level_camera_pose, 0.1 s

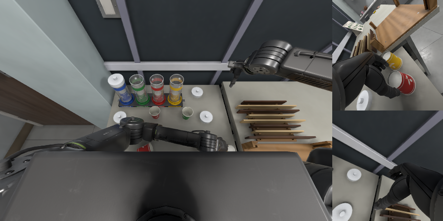R 299 384 362, 0 100 0, 30 0 95, 74, tips 13 -4 105, 17 83 105, 3 83 105, -11 84 102, -23 83 88. L 247 594 76, 0 100 0, -99 0 -11, 63, tips 13 -2 104, 18 -77 105, 3 -78 105, -10 -77 103, -23 -78 91. Base. Head 0 63. Camera 648, 0 89 45, 100 0 0
R575596341500600500530500595074t500500500i500500500m500500500r500500500l500500500 L562649269500600500401500489063t500500500i500500500m500500500r500500500l500500500 B500500500 E500500

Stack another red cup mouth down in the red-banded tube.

R575596341500600500530500595075 L561655269500600500400500490059t500496500i500504500m500503500r500502500l500502501 E500499
